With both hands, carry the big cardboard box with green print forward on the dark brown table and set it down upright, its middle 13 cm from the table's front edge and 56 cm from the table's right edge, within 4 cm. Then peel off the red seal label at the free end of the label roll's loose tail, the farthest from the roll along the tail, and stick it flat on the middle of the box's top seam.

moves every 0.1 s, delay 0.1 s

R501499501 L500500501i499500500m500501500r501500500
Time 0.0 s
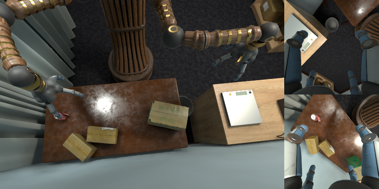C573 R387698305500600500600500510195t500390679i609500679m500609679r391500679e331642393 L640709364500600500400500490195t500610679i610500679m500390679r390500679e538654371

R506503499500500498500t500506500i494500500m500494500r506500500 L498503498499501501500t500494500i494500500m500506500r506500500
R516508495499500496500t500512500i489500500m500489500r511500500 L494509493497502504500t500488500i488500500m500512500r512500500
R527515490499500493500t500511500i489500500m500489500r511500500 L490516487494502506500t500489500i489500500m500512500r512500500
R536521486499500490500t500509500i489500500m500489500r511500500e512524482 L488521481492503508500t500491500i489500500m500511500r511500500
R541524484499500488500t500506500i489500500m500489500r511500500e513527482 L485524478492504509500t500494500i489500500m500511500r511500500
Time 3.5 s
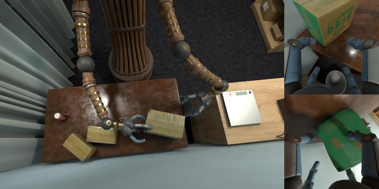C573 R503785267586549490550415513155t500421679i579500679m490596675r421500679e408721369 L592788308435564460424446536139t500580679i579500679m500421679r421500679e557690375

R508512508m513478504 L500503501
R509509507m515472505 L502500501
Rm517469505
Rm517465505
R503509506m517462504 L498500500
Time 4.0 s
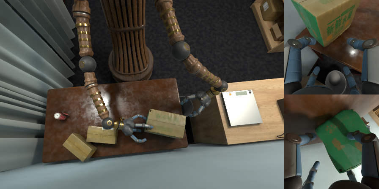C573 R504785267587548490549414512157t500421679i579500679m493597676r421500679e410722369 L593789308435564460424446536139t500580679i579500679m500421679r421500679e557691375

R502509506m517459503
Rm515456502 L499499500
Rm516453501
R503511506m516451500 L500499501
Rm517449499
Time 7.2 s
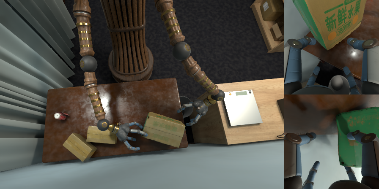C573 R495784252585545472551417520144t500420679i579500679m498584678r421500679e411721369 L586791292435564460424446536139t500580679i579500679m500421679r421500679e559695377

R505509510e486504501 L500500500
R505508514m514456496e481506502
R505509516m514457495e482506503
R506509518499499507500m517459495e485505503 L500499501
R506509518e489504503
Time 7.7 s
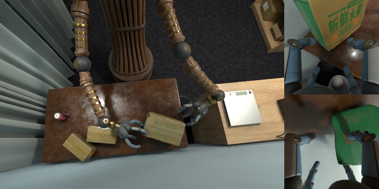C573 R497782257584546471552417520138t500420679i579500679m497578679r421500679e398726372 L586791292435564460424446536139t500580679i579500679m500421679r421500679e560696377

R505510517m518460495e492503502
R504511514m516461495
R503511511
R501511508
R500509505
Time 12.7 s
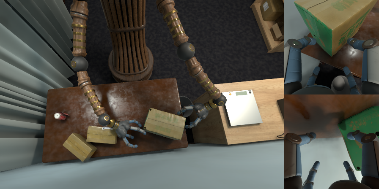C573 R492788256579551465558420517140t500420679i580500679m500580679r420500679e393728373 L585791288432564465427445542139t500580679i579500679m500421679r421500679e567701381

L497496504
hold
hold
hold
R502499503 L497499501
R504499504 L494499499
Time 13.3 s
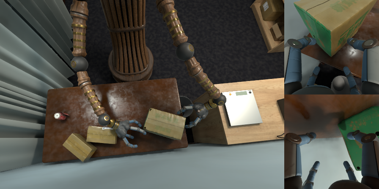C573 R492788256579551465558420517140t500420679i580500679m500580679r420500679e393728373 L585791288432564465427445542139t500580679i579500679m500421679r421500679e566700380

R507498506 L490498498
R508498507 L489498497
R509499507 L488498497
R510499508 L488498497
R511499508m502500499 L488498496
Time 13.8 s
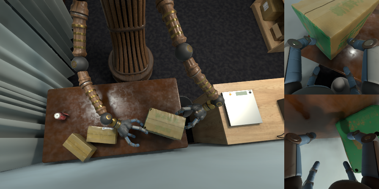C573 R496788258579550465558420516140t500420679i580500679m498580679r420500679e394729374 L580791286432564465427445542139t500580679i579500679m500421679r421500679e562699378

R511499508 L489498496
R513499509i500502500m505502499 L487498496i500504500
R514500509i500505501m506504500 L486498495
R514500508i501506501m507506500 L486499495t500502500i497506501
R514501507m508507500 L487499496i495513501
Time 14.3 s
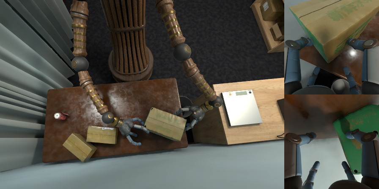C573 R498788260580551467558420516135t500420679i579494678m495575679r420500679e394729374 L577791284431563465428445542137t500578679i584490678m500421679r421500679e561700378

R514501506i501507502m509508500 L488499497t500504500i493515501
Ri501508502m509509500 Li491518502
Ri502509502m510509500 Li488520502
Ri502510502m511508499 Lt500503501i493517502m500501500r501500500
Ri501511502m512507499 L488497498t500498501i489513502m500506500r506500500
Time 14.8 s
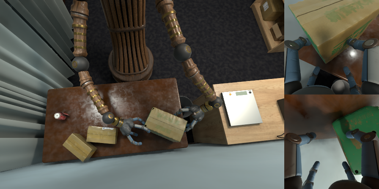C573 R500788260580551468557419516140t500420679i581495679m495579679r420500679e395729374 L577791284431563464428444541137t500578678i589489678m500421679r421500679e562700379

R510497505i499511501m513506499 L488494498t500495501i484512502m500511500r511500500
R510492505i498512501e502496496 L488489499t500494500i481512501m500512499r512500499
R510485504i496513500m511504499e499492495 L489482498t500497500i479513501m500507500r507500500e489486493
R508479503 L489476498t500502500i480515501m500499500r499500500
R508478504i493514500m508503499 L490476499t500505501i480515502m500495501r495500501
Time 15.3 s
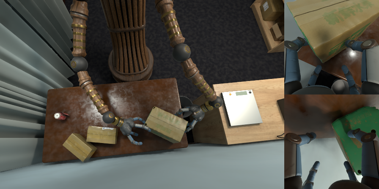C573 R500784260580551467558420516141t500420679i585497679m501581679r420500679e391726373 L577786283431563465428445542117t500570678i593485677m500432679r432500679e558694376

R508481505i492514500 L490480499t500506500i482515502m500493500r493500500
R508488504i490514499 L490487498t500507500i483515502m500494500r494500500
Ri489514499 Li484515503m500495500r495500500
Rm507503499 Lt500508501i484515502
Ri489513500 Li485515502m500497500r497500500
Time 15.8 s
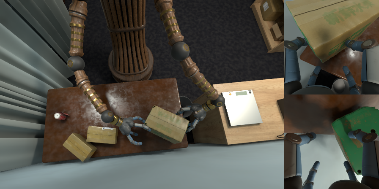C573 R500778260580551467558420517140t500420679i583500678m501580679r420500679e389725372 L577781283432564464427446542127t500571678i593485677m500424679r424500679e556691375

R508496505i489513500 L489495501
R507489513 L485488508
R505481520499501500500i489512500m506504500 L481480516i486515503
R501479525499500500500e479493501 L477476522501499500500m500499500r499500500e464475490
R499481527499500500500i490513500e477493502 L475479526t500508500e463475492
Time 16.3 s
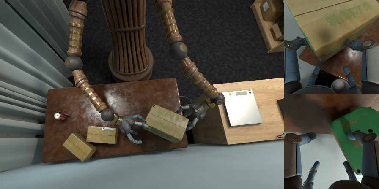C573 R499773265580551468558420517139t500420679i580500678m500579679r420500679e380723374 L575776288432564463427446541129t500571679i594485676m500422679r422500679e545682371

R497483529499500500500e476495505 L474482528501500500500e464479494
R495485530499499501500i491513501m507505500 L472484530501500500500e462480496
R493488532 L470487532502500500500e463482497
R490491533499499500500i492513501m508505500 L468490533502499500500
R487493533499499500500 L464493534
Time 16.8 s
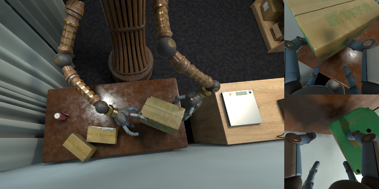C573 R491766279581551470557420519139t500420679i578500679m499579679r420500679e363723380 L566768306434564460425446538129t500571678i595485676m500422679r422500679e526670369

R484494533499499500500i493513500 L461494534502499500500e460487502
R482497532499499500500i493513500m508505499e474504517 L458497534502499500500e461487503
R479498532499499500500i494513500e475504519 L456498533501499500500
R476499530499498500500m508506499e475505521 L453499532502499501500
R473500529499498500500m509506499e476506523 L450499531502499501500
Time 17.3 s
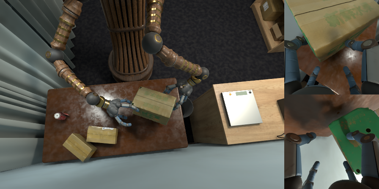C573 R476764295582551475556420523139t500420679i578499679m499579679r420500679e346725392 L549767324437564456423447534129t500571678i595486676m500422679r422500679e507663371

R471500527499499500500i495513500e477507524 L447500529502499500500
R468499525499499500500m509507499e478507525 L445499526502499500500
R466502523500499500500e480507525 L443502525502498500500
R465505520500499500500e482507525 L442504522501498500500
R464506518499499500500i496514500e484508525 L441505520501498501500
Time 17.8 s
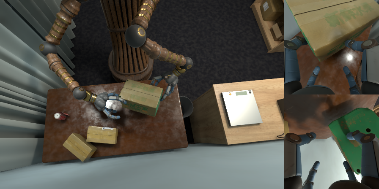C573 R454765306584550480554420526139t500420679i578499679m500579679r420500679e333729407 L525767340439564453421447530129t500570678i596486676m500422679r422500679e485656378

R463506516499499500500m508508499e486507524 L440506517502499501500
R463506513499499501500i496515499e488506522 L439505514502499500500
R463506511499499501500m508508498e490505520 L439506512501498500500e442501534
R464508509500499500500e492505518 L440508511501498500500e435515541
R464511507499500500500e494505515 L441510508501499500500e438517544
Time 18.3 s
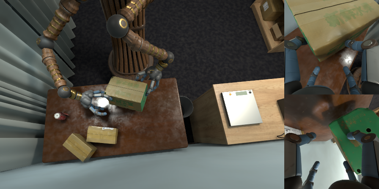C573 R428769312585551485553420529139t500420679i579499678m500579679r420500679e325731419 L497771349441564450420446526129t500570678i596486676m500422679r422500679e459657393

R466512505499500500500m508508499e496505513 L444511505501499500500e444517546
R469512504499500500500e497504511 L447512504501499501500e449518549
R472513503e498504508 L450513503501499501500e453521550
R474514503499501500500i495515501 L453513502501499500500e458521551
R478514503499501500500 L457513501501499500500e468517544
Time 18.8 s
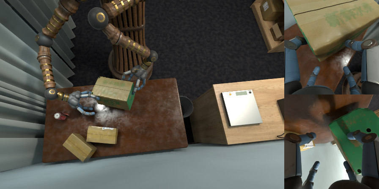C573 R405776313585551488552420531140t500420679i580500678m500579679r420500679e323731423 L473778353443564448419446522129t500570678i596486676m500422679r422500679e435669417

R483513502e501506505 L462513499e475518539
R495515502500502500500 L474515498e485518525
R506516503 L485515498e495514510
R511514503m506508499 L492513498e498512505
R511511504m507508500 L492510498e496513509
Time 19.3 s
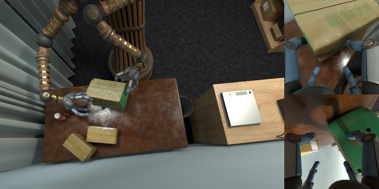C573 R396784312585551490551420532141t500420679i580502679m500581679r420500679e324732422 L463786353444564448419446522130t500572678i596486676m500422679r422500679e429679427

R511511504498503499500m508505500 L491510499e493514514
R509510504m510502500 L490508499501501499500e494512513
R509509504i495509501m511499500 L489507499e496507509
Ri495505502m512497500 L490505498
R511506503i494503502m513495500 L491503498
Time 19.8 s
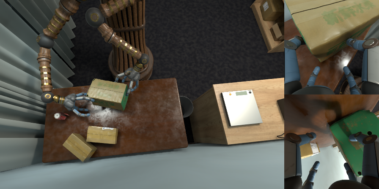C573 R396787313585552492552420530147t500420679i581509678m496587679r420500679e325732421 L463790353443563447419444521136t500577678i598485676m500422679r422500679e428685429

Ri493501502m514494500 L491502499t500498501i476515504m500504500r504500500
Ri491501502m515493500 Lt500494501i471515504m500509500r509500500
Ri490500502m515492500 Lt500491500i467515503m500512499r512500499
R508505504t500495500i495503502m516498500r495500500 Li467513503m500510499r510500499
R506505502t500494500i497502502m516501500r494500500 L494501501t500496500i472515503m500501500r501500500
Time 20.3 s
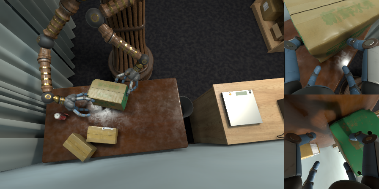C573 R396787312585552492552419529143t500420679i583506679m497583679r420500679e326732421 L463790353443562447420444521126t500577678i597482675m500431679r431500679e428686429

R502503499i497501502m517501500 L498500505t500504501i481516504m500489501r489500501
R498502495 L502499508t500509501i489516504m500482501r482500501
R493500492i493499501m513500499 L507498512t500508500i491516503m500484500r484500500
R488497487i491498501 L513497516t500506499i494515502
R484494484i492498500m503501499 L517495518t500502499i497512501
